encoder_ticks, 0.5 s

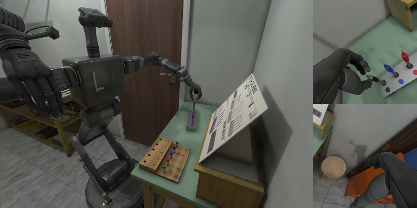R joints 108 80 -62 118 -90 98 -143, 369 -361 437, 0 0 -100, 100 0 0, 96, tips 15 -12 123, 21 106 124, 4 106 125, -13 107 122, -28 104 102. L joints 79 98 -92 109 61 -43 42, 397 533 151, 3 1 -100, -95 -30 -4, 15, tips 15 -32 124, 23 -62 125, 7 -62 125, -10 -41 64, -22 -40 57. Torso joints 296. Base. Camera 797 -464 589, -56 72 -42, 79 61 -2
3282,2953,1343,3386,1028,3168,424,96,15,-12,123,21,106,124,4,106,125,-13,107,122,-28,104,102,2945,3163,1004,3283,2742,1563,2528,15,15,-32,124,23,-62,125,7,-62,125,-10,-41,64,-22,-40,57,296,0,0,2048

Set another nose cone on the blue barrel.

3282,2953,1343,3385,1029,3169,424,96,15,-12,123,21,106,124,4,106,125,-13,107,122,-28,104,102,3028,3167,1051,3344,2847,1463,2403,16,14,-32,124,23,-63,126,7,-62,125,-10,-41,66,-22,-39,60,295,0,0,2048
